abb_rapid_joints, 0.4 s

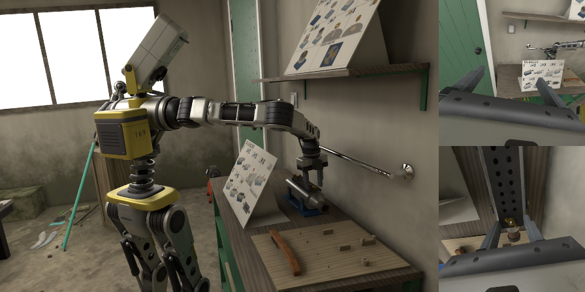R joints 63 83 -85 83 -93 66 -47, 371 -547 125, 3 -4 -100, 73 -68 5, 48. L joints 34 51 19 117 -73 85 -23, 403 257 519, 51 -80 -30, -86 -49 -14, 110. Torso joints 472. Base. Camera -710 -820 552, 82 53 -21, 53 -84 -9
T_ROB_R: MoveAbsJ [62.7,83.4,-84.9,82.8,-93.0,66.1,-46.8], vmax, fine, tool0;
T_ROB_R: g_MoveTo 48.2;
T_ROB_L: MoveAbsJ [33.9,51.4,19.3,117.4,-73.1,85.4,-23.2], vmax, fine, tool0;
T_ROB_L: g_MoveTo 110.0;
Set_torso [472.4];
Set_base [0.0,0.0,0.0];

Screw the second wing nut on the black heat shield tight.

T_ROB_R: MoveAbsJ [61.4,86.8,-85.1,84.3,-91.0,63.1,-48.9], vmax, fine, tool0;
T_ROB_L: MoveAbsJ [33.8,51.4,19.3,117.4,-73.1,85.4,-23.1], vmax, fine, tool0;
